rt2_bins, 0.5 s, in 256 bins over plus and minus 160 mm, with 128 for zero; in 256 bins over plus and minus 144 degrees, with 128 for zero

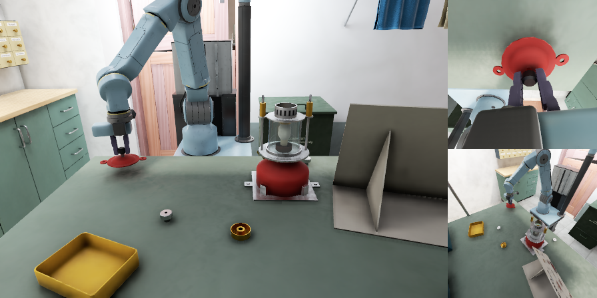R 406 -173 76, 1 1 -100, 25 -97 0, 21. Base. Camera 1184 180 405, -92 -7 -39, -6 100 -3

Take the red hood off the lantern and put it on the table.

0 126 113 96 128 128 128 254 128 128 128
